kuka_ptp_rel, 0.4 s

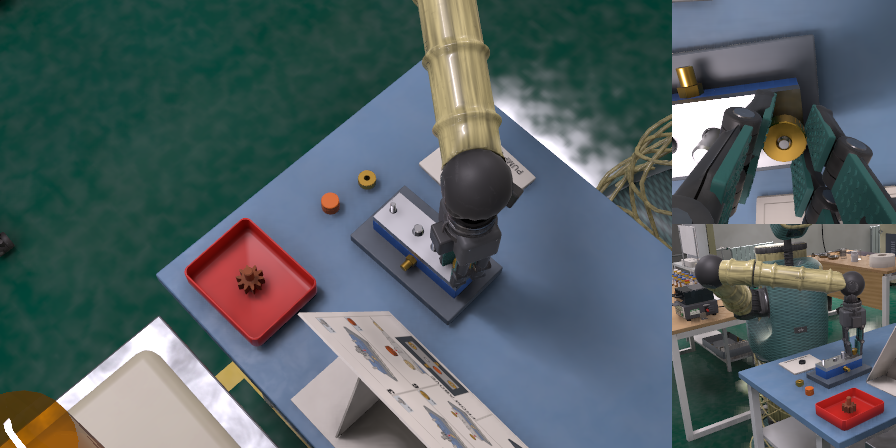R joints 121 20 73 101 -62 -80 76, 667 79 81, 0 0 -100, 3 100 0, 24. Torso joints 434. Camera 999 560 1360, -13 -43 -89, -93 38 -4

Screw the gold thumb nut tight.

PTP_REL {A1 3.38, A2 -1.33, A3 -4.14, A4 -0.19, A5 3.09, A6 2.65, A7 27.41}
GRIP(12.2)
